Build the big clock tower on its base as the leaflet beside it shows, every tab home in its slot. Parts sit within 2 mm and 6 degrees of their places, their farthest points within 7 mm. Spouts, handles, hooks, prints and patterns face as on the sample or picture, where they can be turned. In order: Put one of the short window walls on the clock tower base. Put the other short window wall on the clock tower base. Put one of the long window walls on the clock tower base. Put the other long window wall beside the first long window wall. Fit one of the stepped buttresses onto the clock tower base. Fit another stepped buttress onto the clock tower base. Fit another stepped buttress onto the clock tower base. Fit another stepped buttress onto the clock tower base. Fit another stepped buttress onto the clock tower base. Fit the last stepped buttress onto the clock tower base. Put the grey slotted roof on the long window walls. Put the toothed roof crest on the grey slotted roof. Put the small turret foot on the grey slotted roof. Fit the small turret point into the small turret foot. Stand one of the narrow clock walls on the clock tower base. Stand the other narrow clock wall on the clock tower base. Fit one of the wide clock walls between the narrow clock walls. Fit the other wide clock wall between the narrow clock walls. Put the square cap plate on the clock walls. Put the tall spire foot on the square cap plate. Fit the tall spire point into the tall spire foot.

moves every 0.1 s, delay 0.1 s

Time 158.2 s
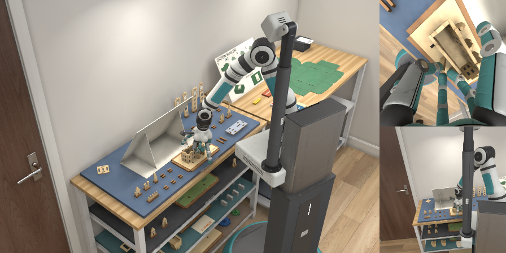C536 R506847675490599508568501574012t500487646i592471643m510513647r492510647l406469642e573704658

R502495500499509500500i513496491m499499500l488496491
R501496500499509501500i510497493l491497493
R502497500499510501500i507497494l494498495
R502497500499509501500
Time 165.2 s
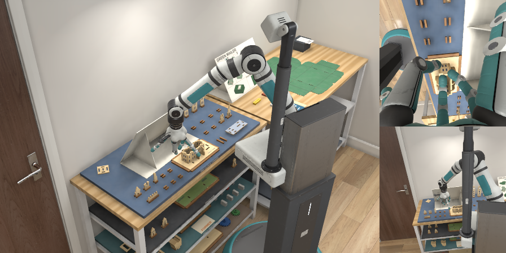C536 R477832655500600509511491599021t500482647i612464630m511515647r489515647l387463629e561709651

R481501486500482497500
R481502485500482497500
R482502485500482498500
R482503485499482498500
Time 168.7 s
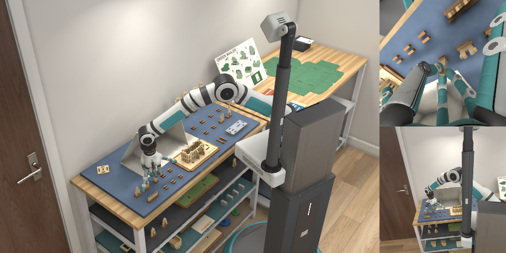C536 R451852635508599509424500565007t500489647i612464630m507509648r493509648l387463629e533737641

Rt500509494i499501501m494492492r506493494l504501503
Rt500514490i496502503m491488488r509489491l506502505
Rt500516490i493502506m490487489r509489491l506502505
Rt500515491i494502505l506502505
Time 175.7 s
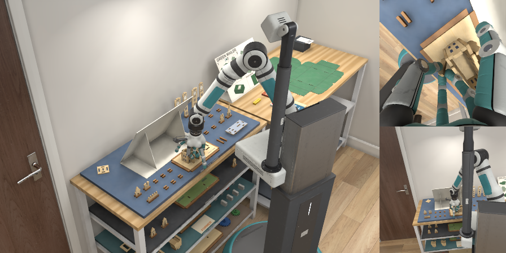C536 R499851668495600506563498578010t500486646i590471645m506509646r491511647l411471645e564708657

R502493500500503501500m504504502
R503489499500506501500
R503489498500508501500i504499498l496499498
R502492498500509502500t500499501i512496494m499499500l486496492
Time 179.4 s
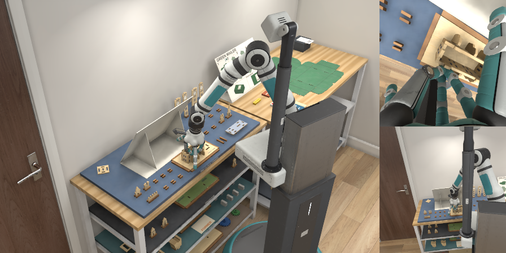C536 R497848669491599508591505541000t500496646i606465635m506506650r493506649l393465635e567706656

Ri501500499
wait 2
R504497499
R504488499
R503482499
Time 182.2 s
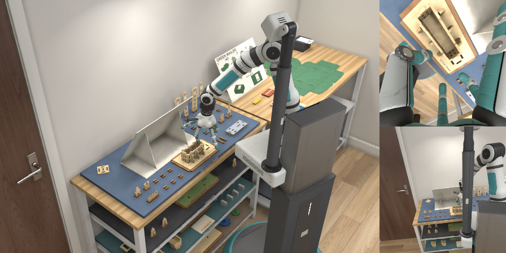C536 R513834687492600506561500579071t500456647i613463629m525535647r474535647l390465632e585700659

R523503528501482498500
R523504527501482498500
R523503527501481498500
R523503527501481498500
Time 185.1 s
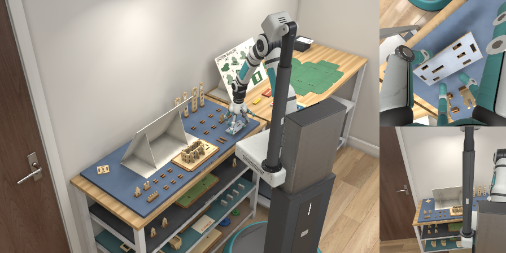C536 R561860748500600500423500564071t500456647i613463629m525535647r475535646l387464629e585712696

R501504500m497495500
Rt500505500m497496500r502497500
Rt500499500m500501500r502497500
Rt500501500m500499500r500500501
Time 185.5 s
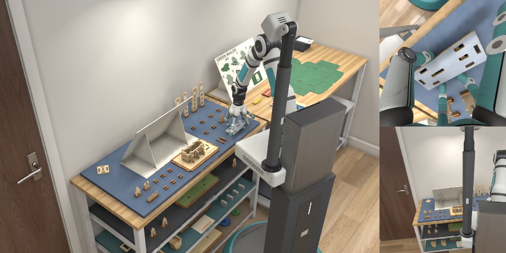C536 R561862749500600500423500564063t500460647i613463629m523532647r476532646l387464629e584714699

Rt500509497i498501502m496493497r504495498l502500502
Rt500519494i495502505m491487495r508489496l506502505
Rt500523490i494502505m488483492r511484493
Rt500522491i494502505r509485494l506502505
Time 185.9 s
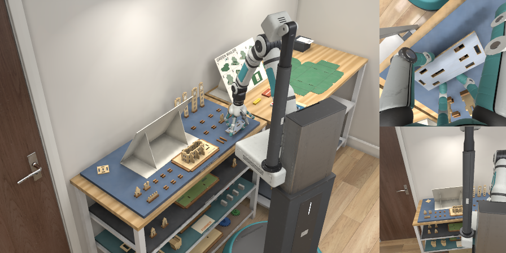C536 R561862749500600500423500564059t500462646i610464632m521531646r479531646l391465632e584714699

Rt500522491i494502505m491482493r508484494l506502505
Ri494502505m493481494r507484494l506502505
Ri494502505r506483494l506502504
Rm494481494l506502504
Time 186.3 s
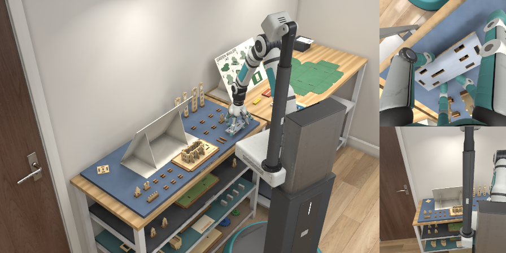C536 R561862749500600500423500564057t500463646i603467638m519531646r480531646l398467638e584714699

R501495500m494481493l506502504
R499490498m495481493r505483494l506502504
R492484490
R482478481
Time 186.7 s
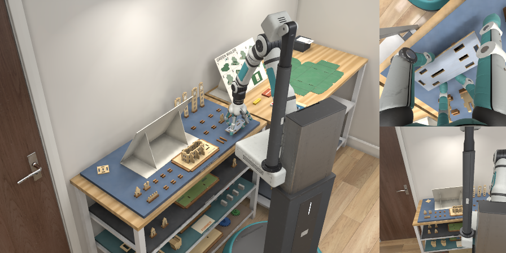C536 R560859748500600500423500564057t500462646i600468640m519530646r480530646l405469643e585713697

R474478473
R469482467m495480493r504483494
R466484465500500501500
R466486465
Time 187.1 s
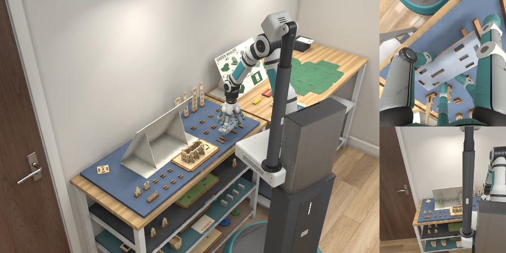C536 R548851735501600500423500564057t500462646i600468640m519530646r480530646l406470644e583707686

R466487464m496480493r503482494
R465488464
R465489464
R465489465m497480493
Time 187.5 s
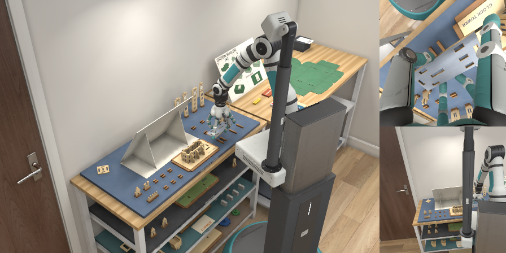C536 R532845719500600501423500564057t500462647i600468640m519530646r480530646l406470644e580704676

R466489465
R466490464
R465491464
R465492465t500523490m498480493r502482494
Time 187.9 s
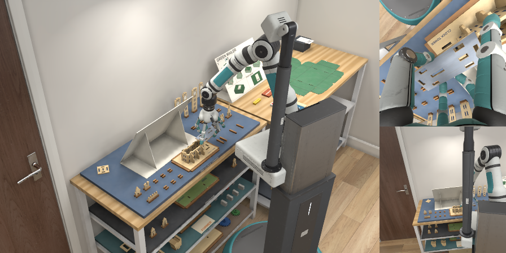C536 R516841703500600501423500564057t500462647i600468640m520529646r480530646l406470644e577704669

R466494465
R468498466
R476505474
R486510485m498480493r501483494
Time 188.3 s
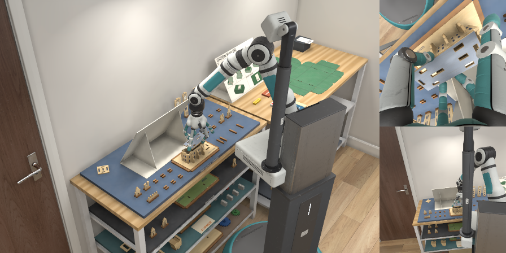C536 R501840688500600501423499564057t500461647i600468640m520529646r480529646l406470644e571705664

R494507494
hold
Rm499481493r500483495
hold
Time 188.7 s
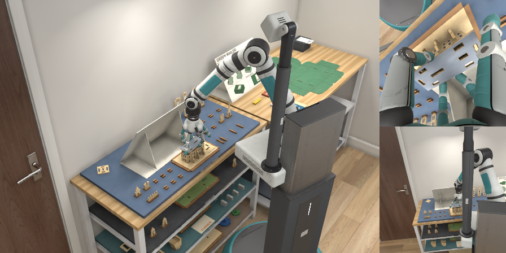C536 R498843685500600500423500564057t500461647i600468640m520529646r480529645l406470644e567707664

hold
R501505501498500500500
R501510501497501500500r499483495
R501507501
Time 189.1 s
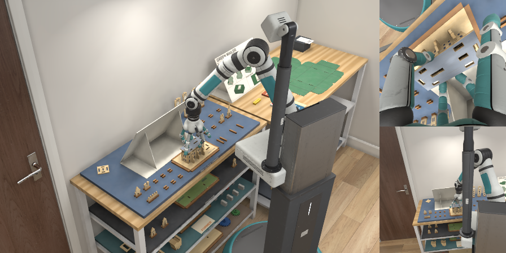C536 R498844685500600498424501564057t500461647i600468640m520528646r480529645l406470644e566707664

hold
R502499500m500481494r499483495
hold
hold
hold
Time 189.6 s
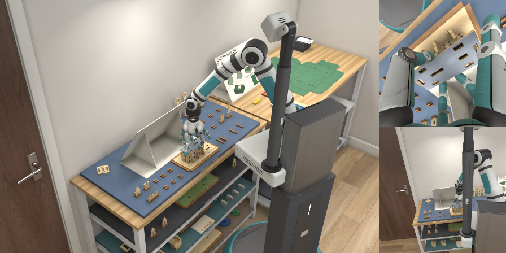C536 R498846686500600498424501565057t500461647i600468640m520528646r479528645l406470644e565708665

hold
R501501499500499500500t500525490m501481494r498483495
R501503499
hold
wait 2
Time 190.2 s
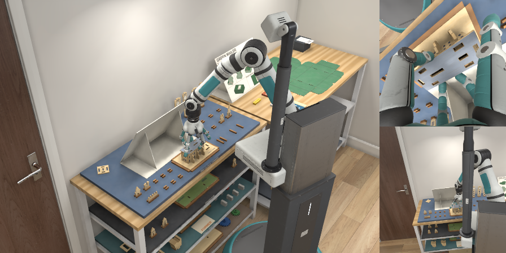C536 R498846686500600498423502564058t500460647i600468640m520529646r479528645l406470644e564709665

Rt500513496m498492498r501493498
Rt500501500m500499500r500499500
R501500500500500500500t500499500m501500500r499500500
Rm501500500r499500500
Rt500500499m502500500r499500500
Rt500500499m502501500r499501500
Rt500499500m502502500r498502500
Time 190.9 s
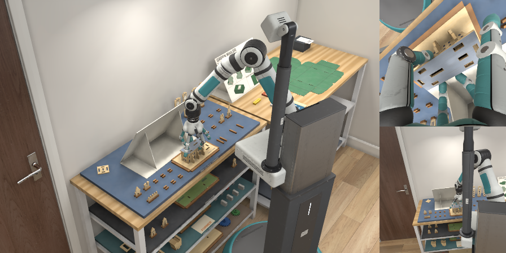C536 R498847686500600497423502564061t500458647i600468640m520530646r478530646l406470644e564709666

Rt500499500r498502500
Rt500499500r499501500
hold
R501494497501500500500t500501500i506498495m502502500r499501500l491497494
R500486491502500500500l486495490
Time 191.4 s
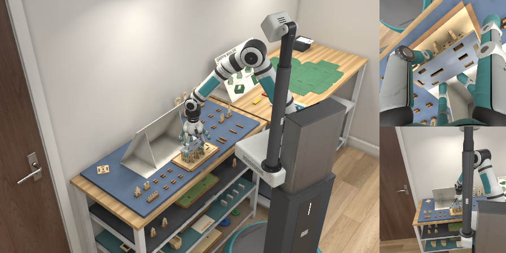C536 R498846686500600498423502564065t500457647i600468640m522532646r477532646l406470644e564709666

R499484490502500501500i507498495r499502501l486495490
R500491495i509497492m501501500l490497492
Rl493498494
Ri505498495
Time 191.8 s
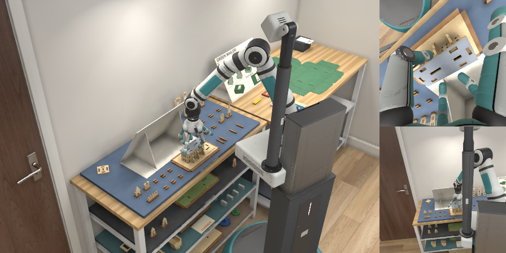C536 R498842683500600500423500564068t500458647i609465633m524534646r476534647l391465633e567707663

Rt500503500i503499497m498497500r502497500l496499496
Rt500507500m496494500r504494500
Rt500510500m494492500r506492500
Rt500511500m494491500r507491500l498499498
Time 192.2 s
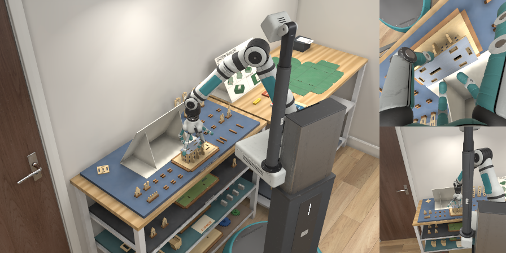C536 R498842683500600500423500564059t500462647i612464629m522530646r478530647l389464631e567707663

Rt500511500m494491500r507491500
Rt500504499i500500501m498497499r503496499l498499498
Rt500515493i497501503m492489494r508488494l501500500
Rt500502500i500500501m499498500r501498500l498499498
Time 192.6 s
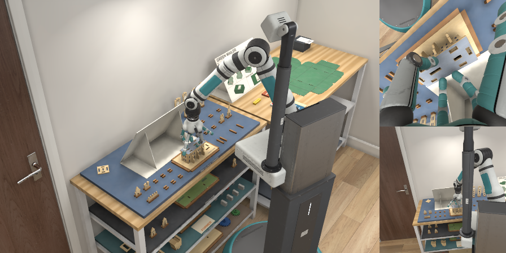C536 R498842683500600500423500564038t500473646i613463629m516522646r485521646l389464631e567707663

Rt500503499i499500501m498497499r502497499l498499498
Rt500511494i496501503m493491495r507491494l499500499
Rt500497502i501500499m501501502r499502502l498499498
Rt500501500i502500498m499499500r501498500l499500499
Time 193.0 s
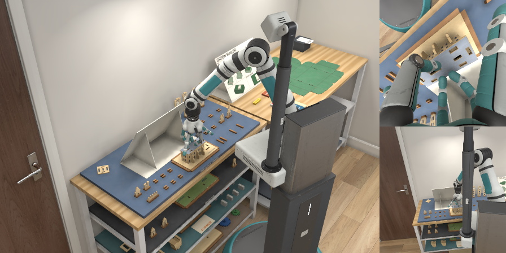C536 R498842683500600500423500564017t500485641i608465633m510514642r490513642l390464632e567707663

R501502500t500491505i505498495m504506504r495507504l497499497
R501507500r497504502l497499497
R501510500
R501510499
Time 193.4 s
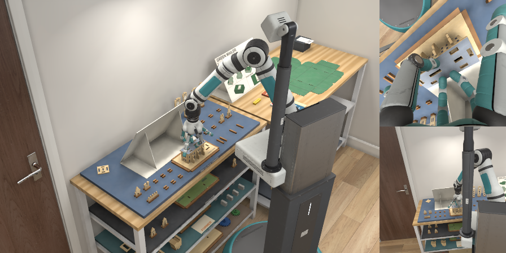C536 R498844683500600500423500564030t500477645i609464633m513519646r487518646l390464632e566707663

R502510499l497499497
Rt500499501m501501501r499502501
hold
hold
R502496500t500498502r499502502
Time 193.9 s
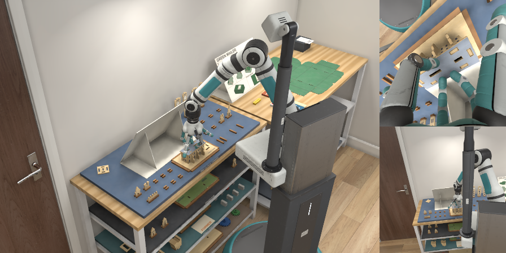C536 R498845683499600500423499564031t500477645i609464633m514519646r486519646l388464630e565708663

R502486500m502502502r499503502
R501486500m501501501r500501501
R502492500t500501500m500500499r500499500
Rt500501499m499499499r500499499
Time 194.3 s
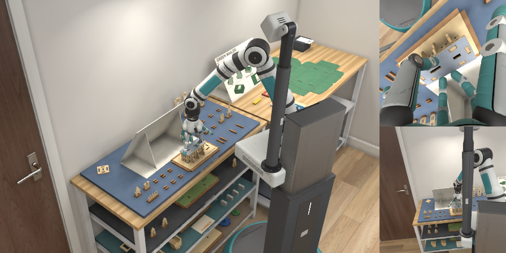C536 R498841683500600500423500564035t500475647i609464633m515521647r485521647l388464630e567707663

hold
hold
hold
R495494491t500502500m499499500r501499500l499500499
R489489480t500505500m497496500r503496500
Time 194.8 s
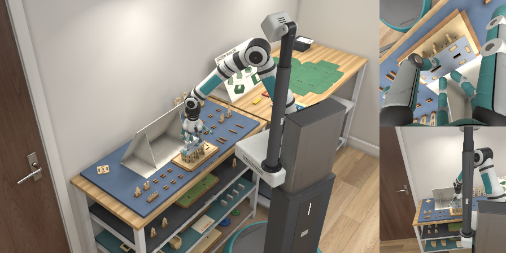C536 R498841683500600500423500564033t500476646i609464633m514520646r486520647l388464630e568706663

R482491469
R476496460t500504500m497496500r503496500
R473501456500500500500t500507497i503499497m496495497r504494497l499499499
R473503456t500501500i504499496m500499500r501499500l498499498
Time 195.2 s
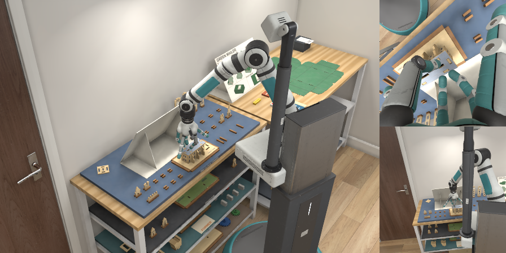C536 R490838670500600500423500564024t500481646i609464633m511516647r488516647l389464631e565707658

R473504456t500503498i503499497m498497498r502497498
R473505456t500509495i501500499m495493496r505493496l501501501
R473506456t500499500i504499496m500501500r500500501l499500498
R474506456t500502499i502500498m499498499r502498499l501500500
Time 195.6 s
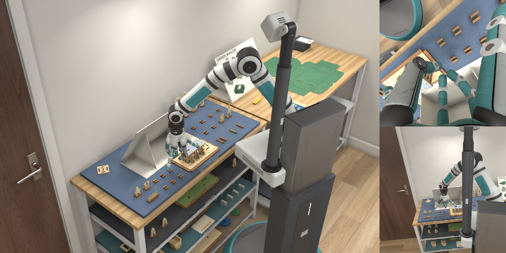C536 R477840650500600501423500564013t500486644i609464633m509512644r491512644l389464631e556712651

R474507457t500493504i504499496m503504503r497504503l496499496
R474507457t500496503l496499496
R473508457i504499497l496499496
R473510457l496499496
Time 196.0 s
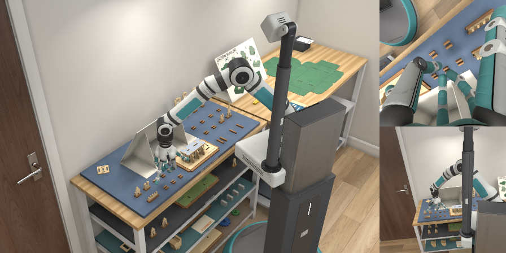C536 R465844630500600501423500564017t500483646i608465634m510513646r491513646l391465633e547720642

R474513458i504499496l496498496
R477514461i503499497l494498494
R484516472l496498496
R491516484l496499496
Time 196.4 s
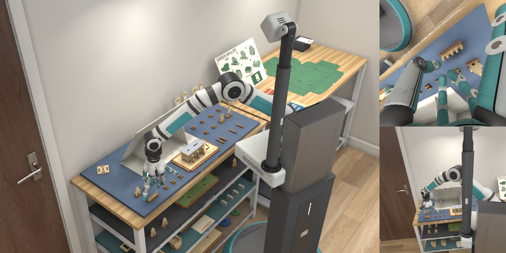C536 R453849611500600501423500564019t500482647i611464630m510514646r490514647l391465632e537733633

R496509493
R499502498
hold
hold
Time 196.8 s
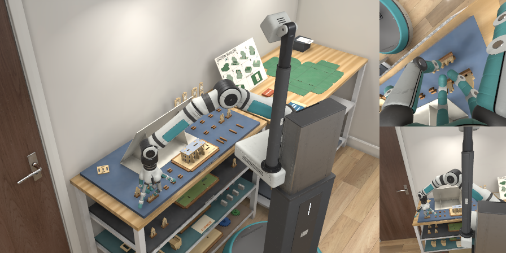C536 R450854607500600500423500564019t500482647i613464629m510514646r490514647l390464632e534738631

hold
R501506501
R501512501
R501514501
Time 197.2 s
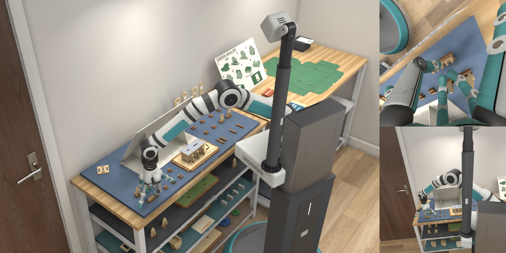C536 R450855607500600500423500564019t500482647i613464629m510514646r490514647l390465632e534738631

R501512500
R502507500
hold
hold
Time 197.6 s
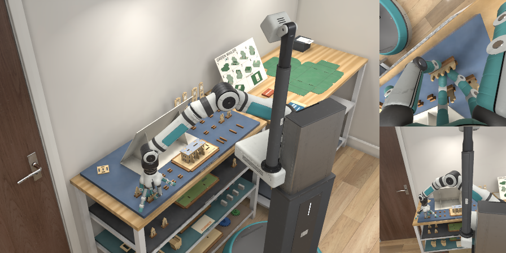C536 R450861607500600500423500564019t500482647i613464629m510514646r490514647l390465632e533741630

Rt500502500m499499500r501499500l497499497
Rt500505500m498497500r503496500
Rt500505500
Rt500505500m501500500r500499500
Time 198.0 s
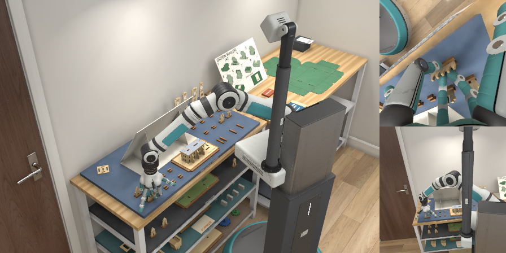C536 R450861607500600500423500564016t500485647i613464629m510514647r490513647l390465632e533741630

Rt500505500m501501500r500500499
Rt500505500
R501499500t500506500
Rt500505500
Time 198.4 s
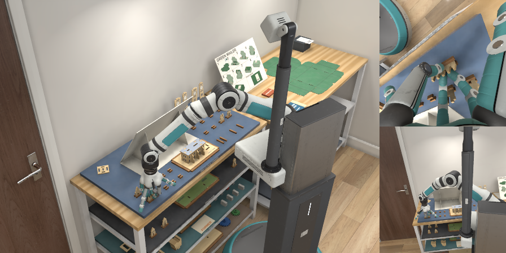C536 R450861607500600500423500564013t500491647i613464629m510514647r491514647l390464632e533741630

Rt500509494i498500501m494492496r506491495l498499498
Rt500521483i495501505m487483487r513481486l501500501
Rt500530471i494502505m482475478r518474477l504501503
Rt500532471i494502505r517473477l506502505
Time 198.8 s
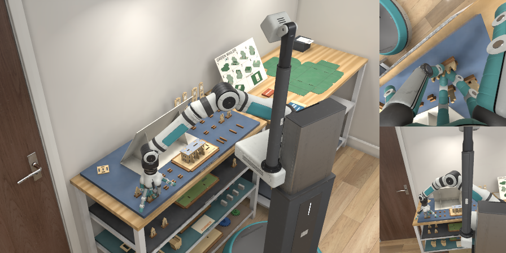C536 R450861607500600500423500564007t500493647i610464632m505509643r493514647l391465633e533741630

Rt500531472i494502505m488481483l506502505
Ri494502505m488481484l506502505
Ri494502504l505502504
Ri494502504l503501502
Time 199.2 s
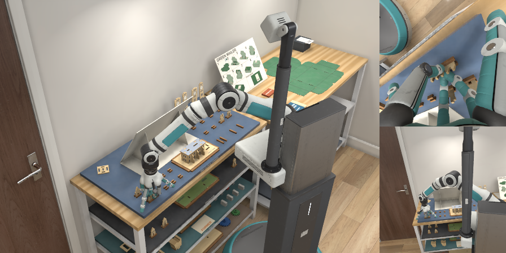C536 R450861607500600500423500564006t500492646i603467638m504508643r494514646l398467638e533741630

Ri494502504
R501497501i493502504l501500500
R501491501
R502483503
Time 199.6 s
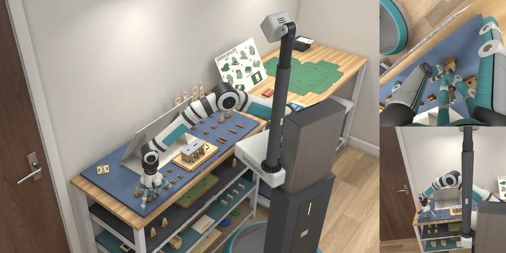C536 R450861607500600500423500564005t500493646i595469643m504509643r494514646l403469642e533741630

R509476512t500529475i497501501m488480483r515477480
R517476524
R523478535i497501501
R527482541
